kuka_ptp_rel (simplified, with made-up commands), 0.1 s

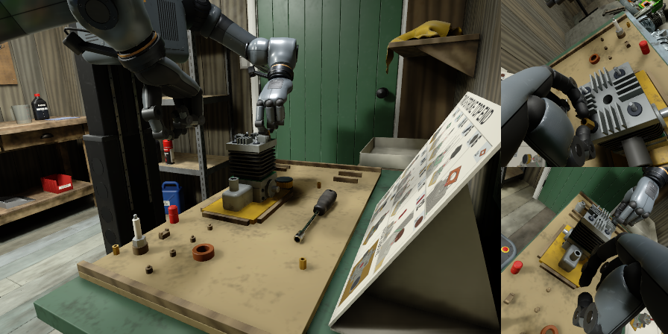R joints 11 62 -12 109 98 -83 -67, 464 -290 215, 0 0 -100, -5 100 0, 0, tips 17 34 107, 25 58 109, 6 44 75, -13 40 67. L joints 39 45 -58 113 62 -55 -10, 482 2 178, -1 1 -100, -25 97 1, 1, tips 17 -35 107, 25 -59 108, 6 -45 64, -14 -43 56. Torso joints 800. Base. Camera 848 -650 301, -53 81 -26, 84 54 -5

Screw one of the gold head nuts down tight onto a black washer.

R: PTP_REL {A1 0.00, A2 -0.02, A3 0.01, A4 -0.17, A5 0.05, A6 -0.03, A7 -0.16}
L: PTP_REL {A1 -3.37, A2 -2.73, A3 0.08, A4 1.10, A5 -12.53, A6 -4.27, A7 14.22}
